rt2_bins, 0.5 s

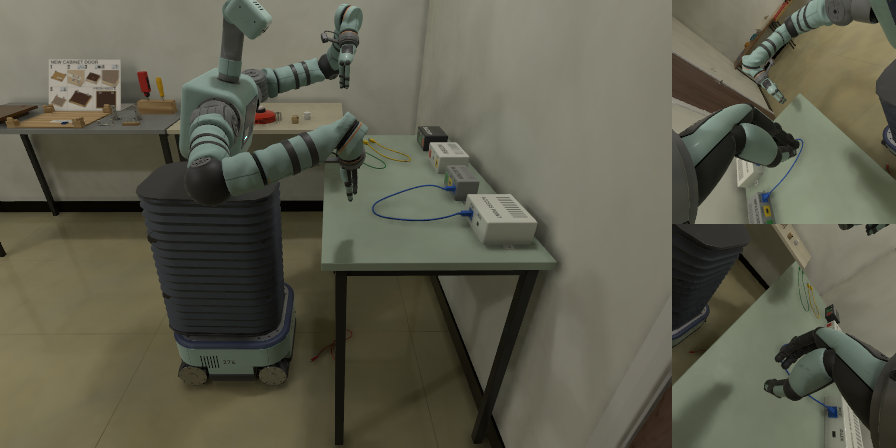R 446 -348 937, 9 -1 -100, 15 99 0, 26, tips 13 20 105, 20 59 105, 6 59 105. L 436 25 1131, -1 0 -100, 0 100 0, 0, tips 12 -36 103, 20 -40 105, 4 -42 105. Base. Camera 398 -1212 1343, 1 87 -50, 100 -1 0

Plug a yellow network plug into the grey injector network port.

0 125 128 130 128 127 128 170 128 128 128 128 128 128 128 128 128 124 128 129 128 127 128 254 128 128 128 128 128 128 129 129 127 31 128 128
